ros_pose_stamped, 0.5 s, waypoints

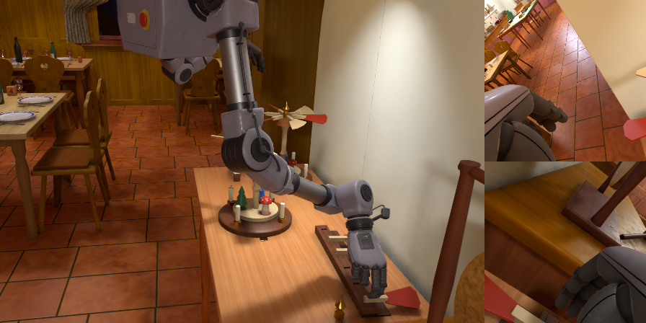R 242 -543 887, 1 -4 -100, -48 -88 3, 31, tips 14 24 124, 23 70 125, 5 70 125, -11 40 66, -27 38 59. L 592 425 1247, 0 0 -100, -100 0 0, 96, tips 15 12 123, 26 -105 124, 5 -106 125, -16 -106 122, -40 -102 103. Base. Camera -525 -1059 1526, 55 76 -35, 81 -58 3
right_pose: {position: {x: 0.2417, y: -0.5433, z: 0.8874}, orientation: {x: 0.969, y: -0.246, z: 0.008, w: 0.019}}
right_gripper: {position: 0.0312}
right_thumb: {thumb_x: 0.0145, thumb_y: 0.0238, thumb_z: 0.1238}
right_index: {index_x: 0.0225, index_y: 0.0700, index_z: 0.1253}
right_middle: {middle_x: 0.0050, middle_y: 0.0699, middle_z: 0.1251}
right_ring: {ring_x: -0.0113, ring_y: 0.0401, ring_z: 0.0656}
right_little: {little_x: -0.0271, little_y: 0.0376, little_z: 0.0591}
left_pose: {position: {x: 0.5924, y: 0.4248, z: 1.2473}, orientation: {x: -0.707, y: 0.707, z: 0.000, w: 0.000}}
left_gripper: {position: 0.0960}
left_thumb: {thumb_x: 0.0150, thumb_y: 0.0120, thumb_z: 0.1231}
left_index: {index_x: 0.0259, index_y: -0.1054, index_z: 0.1244}
left_middle: {middle_x: 0.0050, middle_y: -0.1062, middle_z: 0.1253}
left_ring: {ring_x: -0.0161, ring_y: -0.1063, ring_z: 0.1217}
left_little: {little_x: -0.0397, little_y: -0.1020, little_z: 0.1032}
base: {forward: 0.0000, left: 0.0000, turn_left: 0.000}

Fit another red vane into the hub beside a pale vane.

right_pose: {position: {x: 0.2417, y: -0.5436, z: 0.8792}, orientation: {x: 0.968, y: -0.249, z: 0.007, w: 0.021}}
right_gripper: {position: 0.0275}
right_thumb: {thumb_x: 0.0155, thumb_y: 0.0263, thumb_z: 0.1238}
right_index: {index_x: 0.0225, index_y: 0.0665, index_z: 0.1253}
right_middle: {middle_x: 0.0050, middle_y: 0.0669, middle_z: 0.1251}
right_ring: {ring_x: -0.0115, ring_y: 0.0402, ring_z: 0.0653}
right_little: {little_x: -0.0273, little_y: 0.0375, little_z: 0.0588}
left_pose: {position: {x: 0.5926, y: 0.4248, z: 1.2474}, orientation: {x: -0.707, y: 0.707, z: 0.000, w: 0.000}}
